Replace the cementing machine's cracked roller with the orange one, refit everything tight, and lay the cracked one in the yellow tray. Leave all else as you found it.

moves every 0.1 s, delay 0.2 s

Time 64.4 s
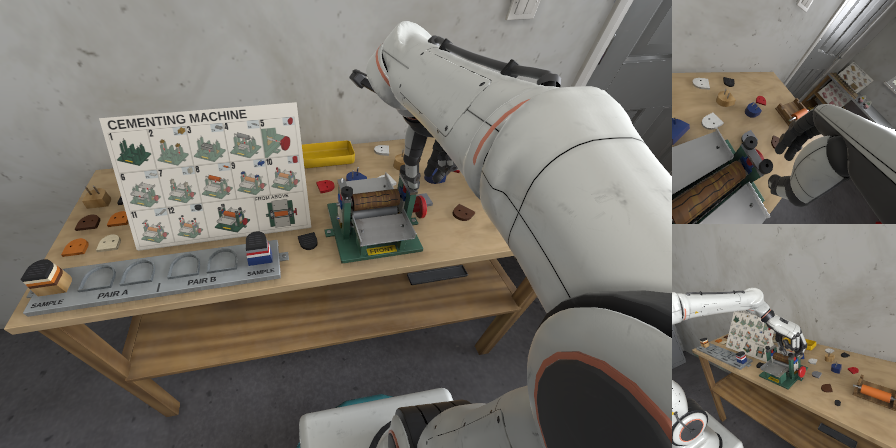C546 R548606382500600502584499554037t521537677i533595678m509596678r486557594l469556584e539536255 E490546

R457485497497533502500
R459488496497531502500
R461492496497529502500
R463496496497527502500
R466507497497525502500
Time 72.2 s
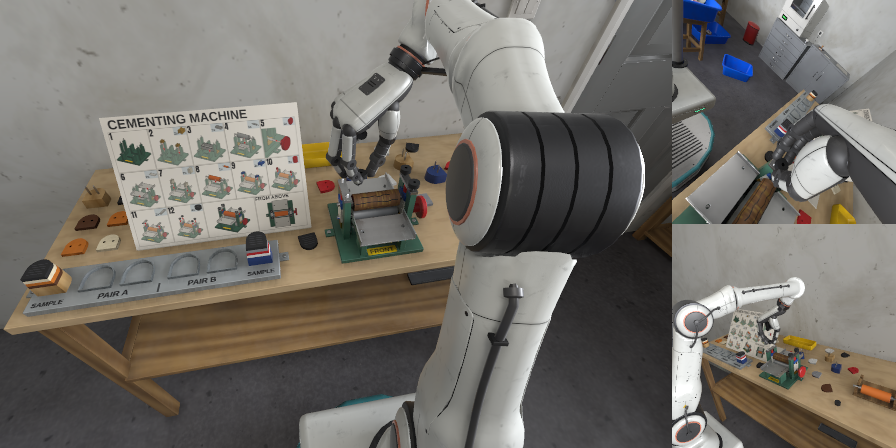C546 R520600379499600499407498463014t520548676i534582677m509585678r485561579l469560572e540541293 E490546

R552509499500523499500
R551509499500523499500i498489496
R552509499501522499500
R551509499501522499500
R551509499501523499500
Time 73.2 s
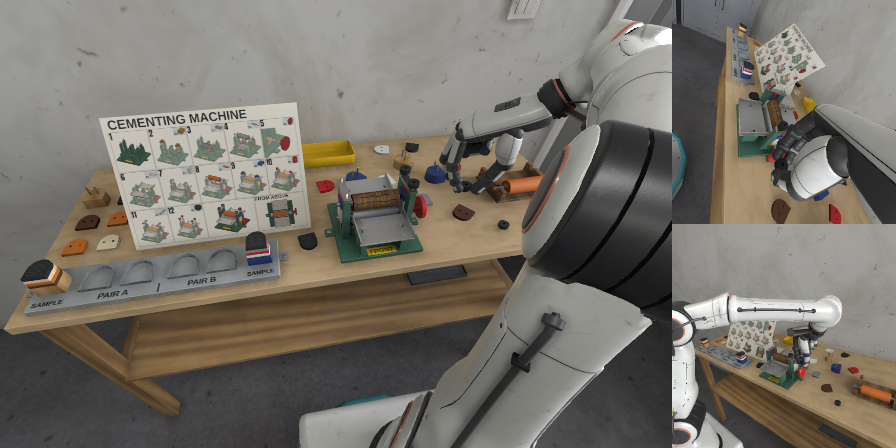C546 R578609379497600499414498551013t521548676i534581677m509585678r485561579l469560572e551539283 E490546

R539528499501517498500
R528538500501513498500
R516543500501508498500
R508547500
R502547500501501499500
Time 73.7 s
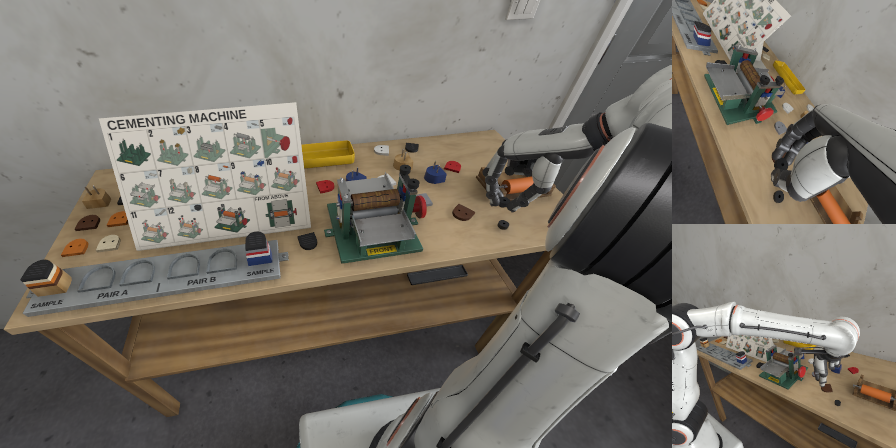C546 R597621379497600499433499574013t521548676i534581677m509585678r485561579l469560572e555540284 E490546

R499542500
R498534499
R498521499
Rt502528490i497491497m499482491
R499501500
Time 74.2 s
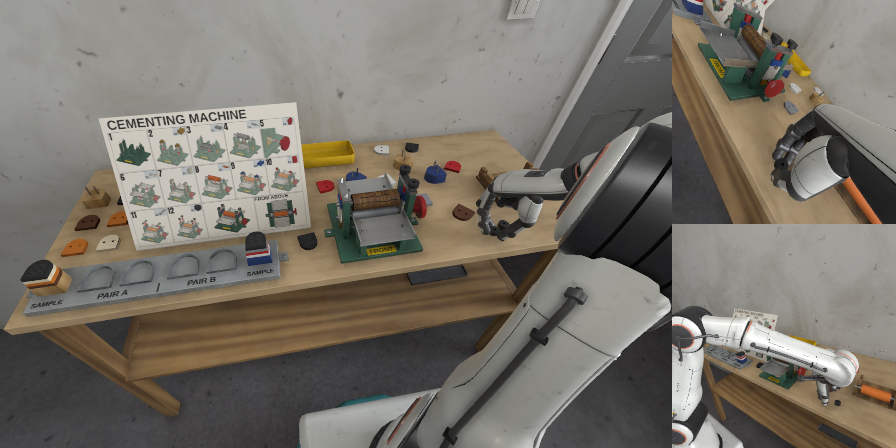C546 R599645379498600499436499576013t521548676i534581677m509585678r485561579l469560572e560542288 E490546

hold
hold
hold
hold
R498500500
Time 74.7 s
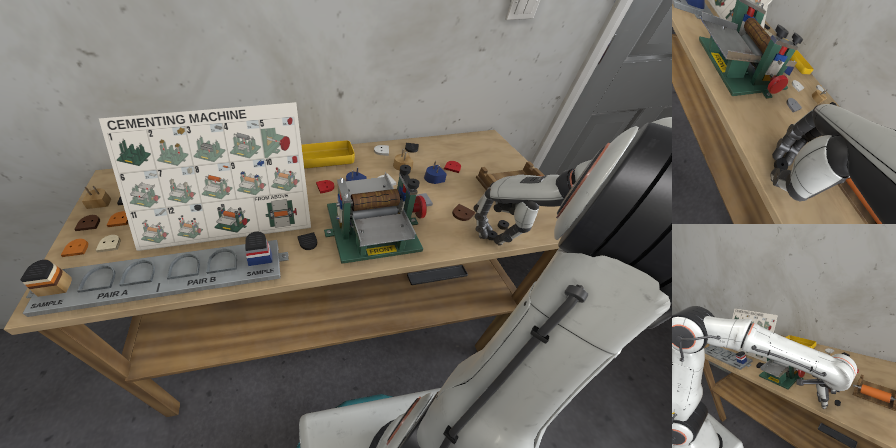C546 R599647379498600500435499576013t522548676i534582678m509584677r485561579l469560572e560542288 E490546

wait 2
Rt501526491m499483492
Rt500513496i499495498m500492496
R500501500t500499500i500501500m501500500
Rm500501500
Rt500498500i500501500m500501500
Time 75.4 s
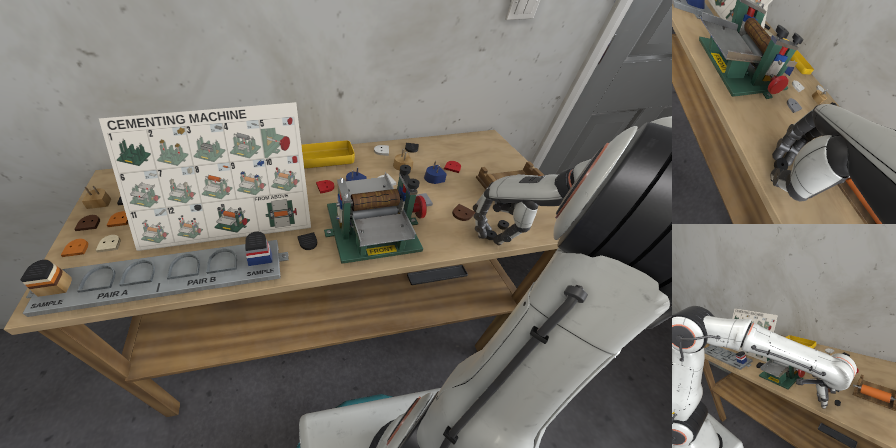C546 R599647379498600500435499576014t522548676i534582678m509585677r485561579l469560572e560542288 E490546

Rt500498500i500502500m500501500
R500497499t500496500i500503500m500502499
R500484499t499489501i500512500m500509500r500499502l500499502
R500468499t499490501i499512500m500509500r500497509l501497508
R499454499t500495500i499507500m500506500r501498506l500498505
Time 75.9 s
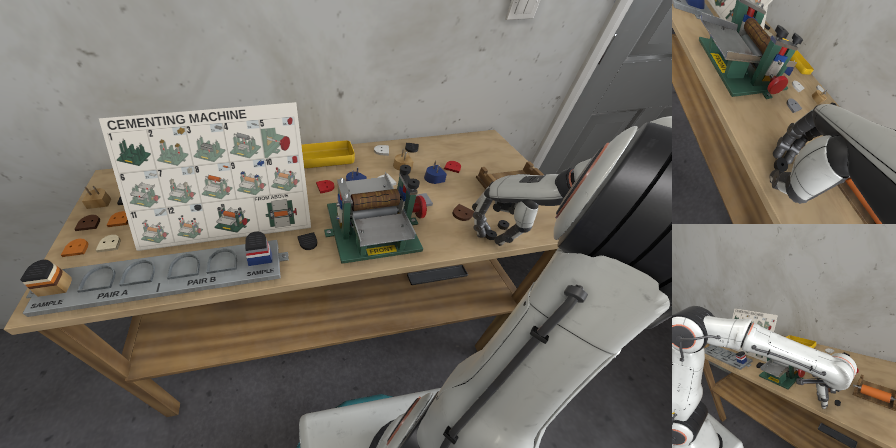C546 R599646379498600500435499576022t522544676i534586678m509588677r485561579l469560572e560542288 E490546

R499447500m500501500r501499504l501498507
R495445500499498500500t500501500i500499500r500497505l501499506
R487448500499495500500r500497505
R473455502500491500500r500499504
R461465503500487500500r500501502l501500501
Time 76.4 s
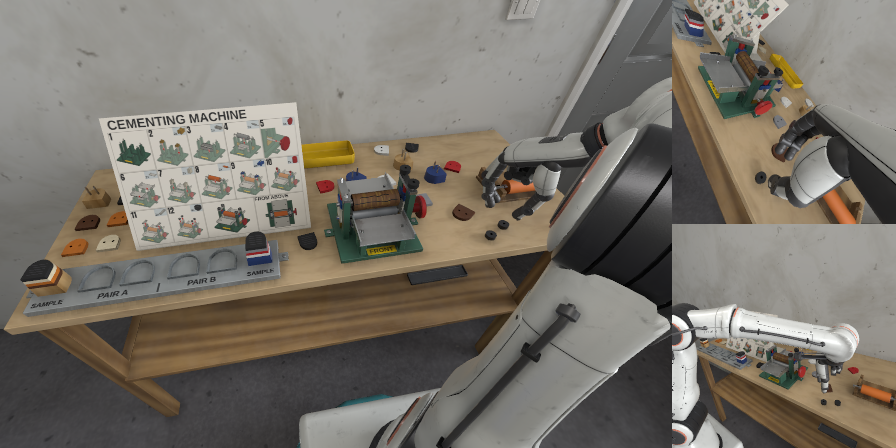C546 R598621379499600500434499575037t521537676i533595678m509596678r486556589l469556583e555540283 E490546

R452478503499484500500r500501502
R447488504499483501500r500501502
R443492504499482501500
R443493504499481501500
R444494504500482502500
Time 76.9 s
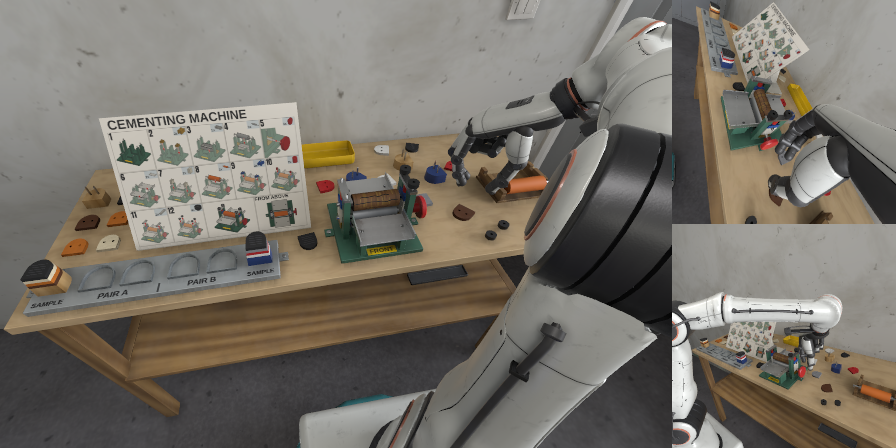C546 R575607381500600500417500555037t521537677i533595678m509596678r486557593l470556584e549538281 E490546

R445495504500482502500
R444494503500482501500
R445494504500482501500
R444494503500482502500
R444495504499481502500
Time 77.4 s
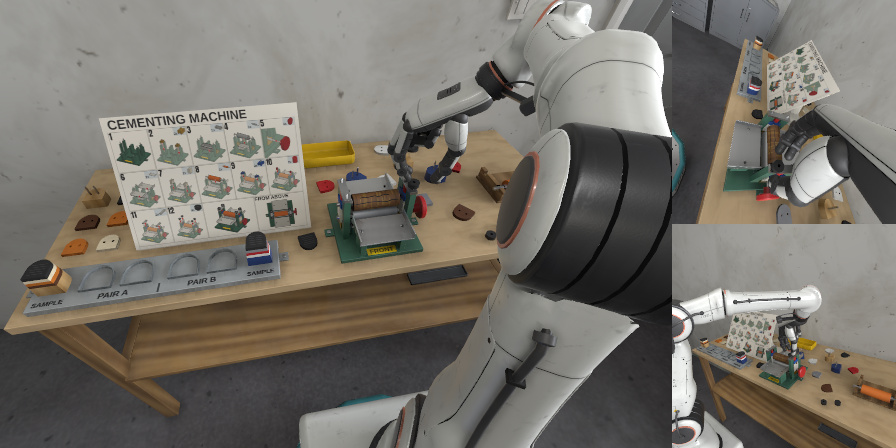C546 R545604383500600500403500524037t521537677i533595678m509596678r486557594l470556584e544538282 E490546

R444497504500481501500
R446502504500483501500
R454515502500485502500
R464529502500488502500
R479532501500493502500
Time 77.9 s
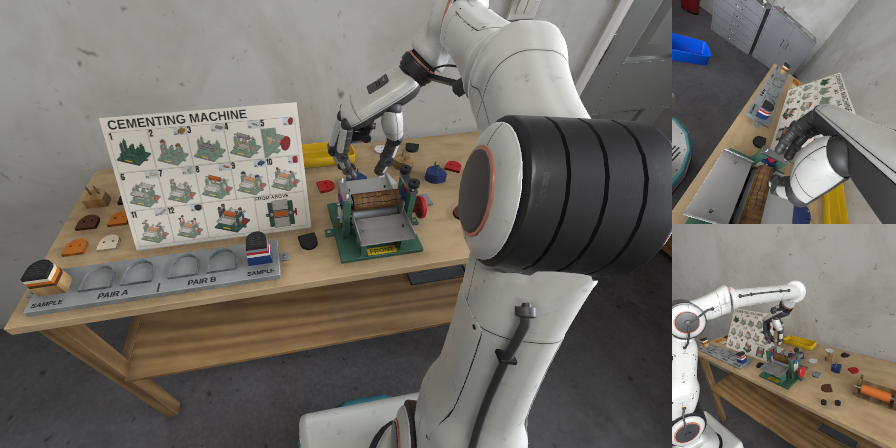C546 R516603385500600499400500491037t521537677i533595678m509596678r486557594l470556584e540539289 E490546

R490528499
R498516499
hold
hold
hold
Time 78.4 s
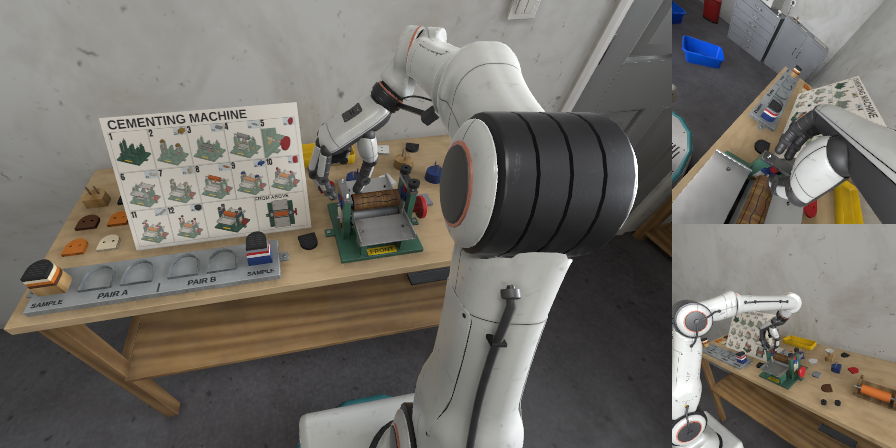C546 R508616385499600499402499482037t521537677i533595678m509596678r486557594l470556584e538541294 E490546

hold
R500499499500499500500
Rt500505500i500496500m500496500
hold
Rt500505500i500496500m500495500
Rt500504500i500496500m500495500
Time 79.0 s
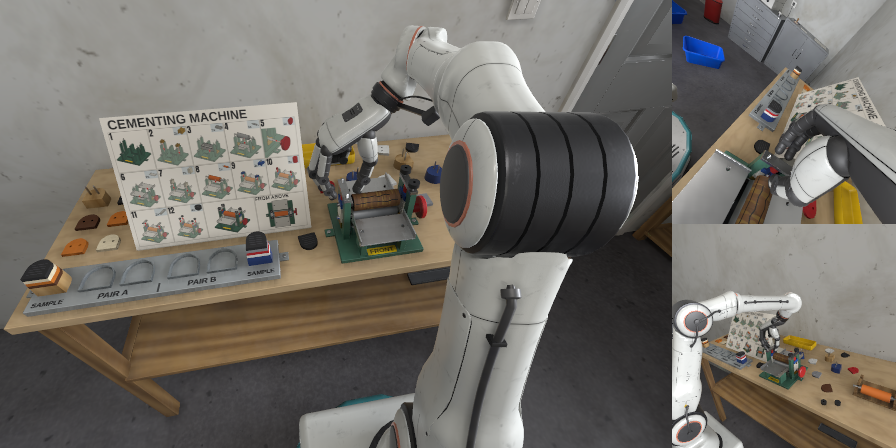C546 R508616385499600499402499482035t521538677i533594678m509595678r486557594l470556584e538541294 E490546

Rt500504500i500496500m500495500
Rt500504500i500496500m500495500
Rt500504500i500496500m500495500
Rt500504500i500496500m500495500
Rt500504500i500496500m500499500
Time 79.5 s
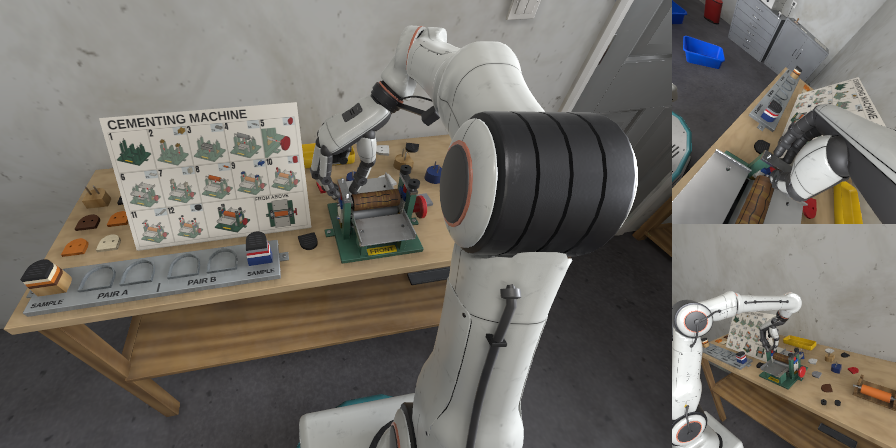C546 R508616385499600499402499482020t522546677i533587678m509587678r486557594l470556584e538541294 E490546

R501500499t499500500i500495500m500501500
Rt500506498i500498499m500497498r500500499
Rt501511496i499496498m500493497r500500496l500500497
Rt502516495i499495498m499492497l501500496
Ri499494498r500500496
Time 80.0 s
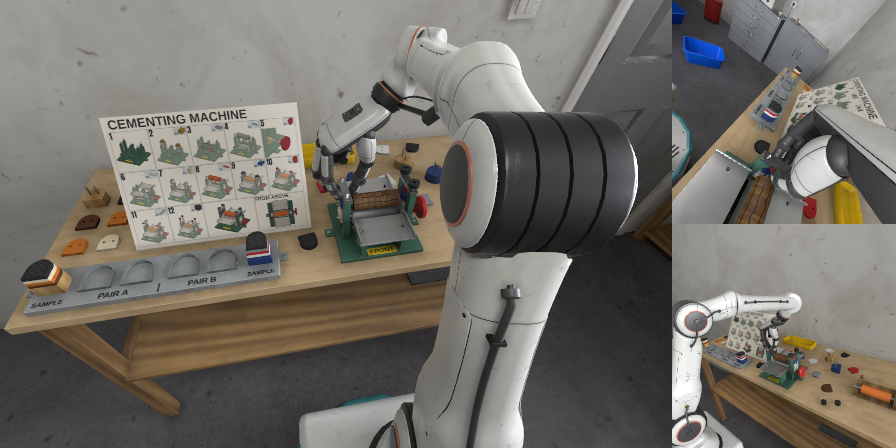C546 R508616385499600499402499482015t521548677i534584678m509585678r486557593l470556584e538541294 E490546

R500496499t501514496r499500496l501501496
R500490499r499500496
R500486499r500501496l500501497
R501484499r500501496l500501497
R501488500
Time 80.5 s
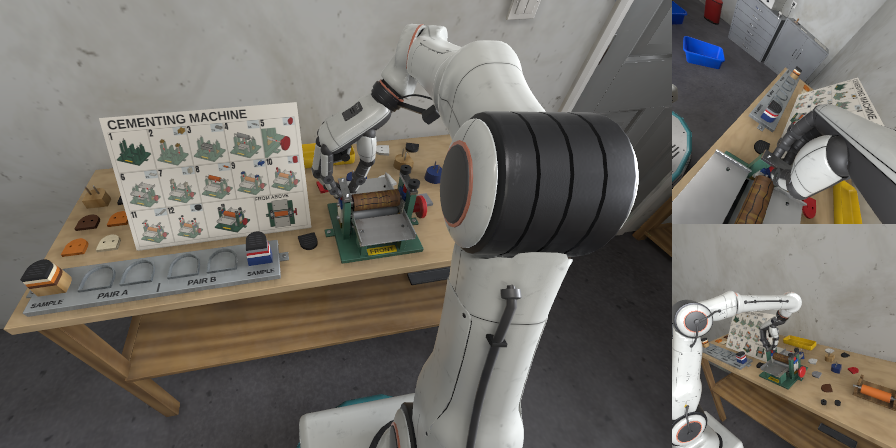C546 R508615385499600499402499482013t522549676i534584678m508584678r486557587l470557578e538541294 E490546

Rr500501496l500501497
R500498499
Rr499502498l500501497
hold
Rr499502499
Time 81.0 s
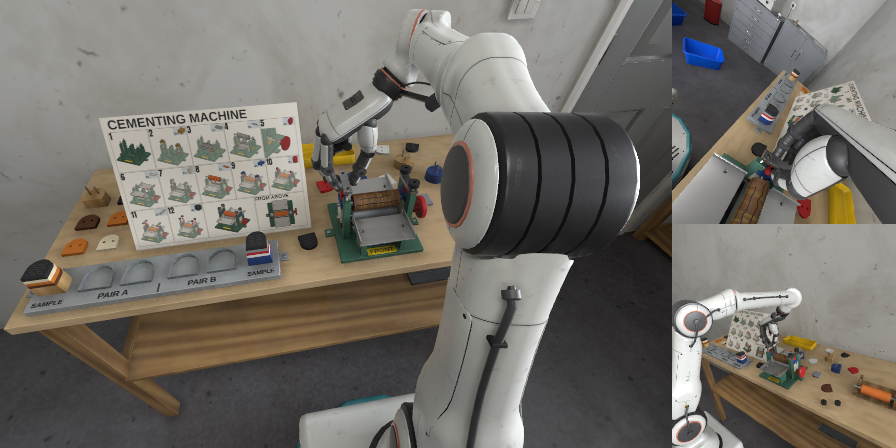C546 R508610385499600499402499482013t522549676i534584678m508583678r486558581l469558574e538541294 E490546

hold
R501499499
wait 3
R507483499500502500500
R516470499500505500500
R532472498501510500500
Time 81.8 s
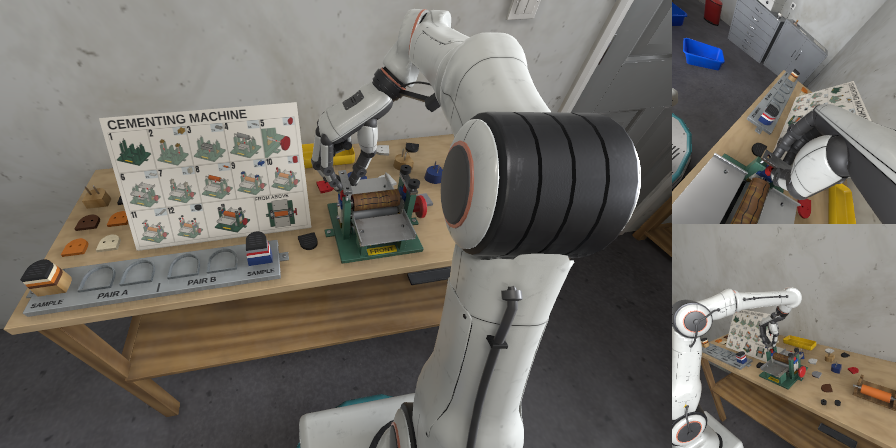C546 R509610385499600499402499482013t522549676i534584678m508583678r485560580l469559572e538541294 E490546

R547485498500514500500
R554497498499516500500
R554504498499516500500
R555507498500516499500i498493498r500501499
R555507498500516499500
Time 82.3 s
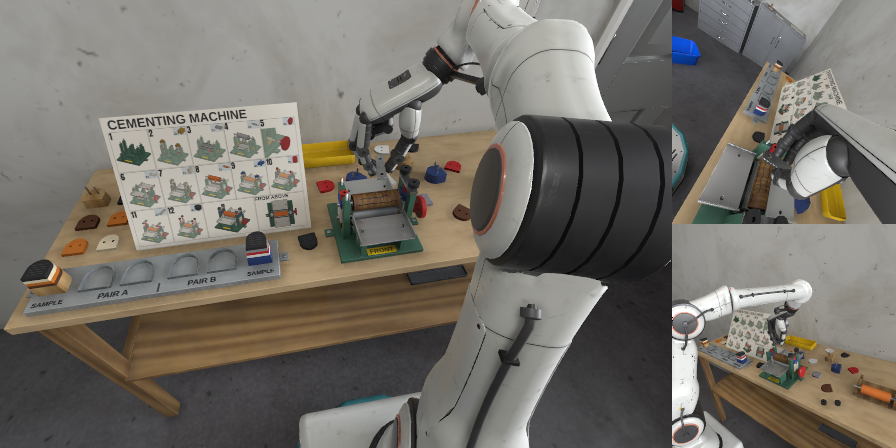C546 R530601385498600499400498504013t522549676i534584678m508583678r485560580l469559572e542539288 E490546

R554507498500517499500
R554508498500517499500
R555507498500516499500
R555507499500516499500
R554507499500516498500
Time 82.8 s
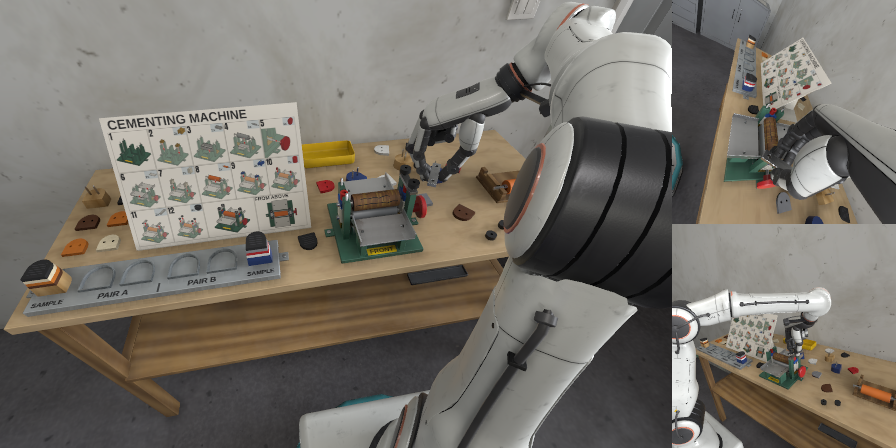C546 R559605384497600499406497535013t522549676i533584678m508583678r486561579l469559572e547539285 E490546

R553508499500516498500
R555509498500517499500
R553511498500516499500
R548519499500515498500
R541529499500513498500
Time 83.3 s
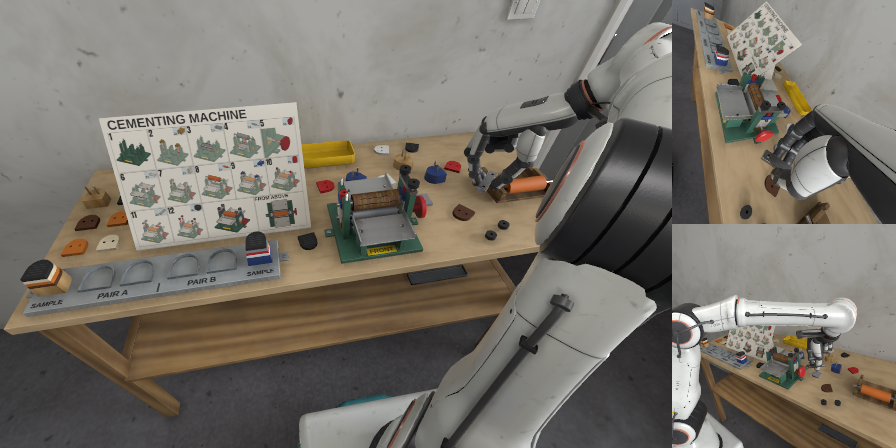C546 R588609384496600500421497562013t522549676i533584678m508583678r486561579l469559572e554540287 E490546

R529540499500509499500
R517546499501505498500
R507549499501502498500
R501548500
R499542500
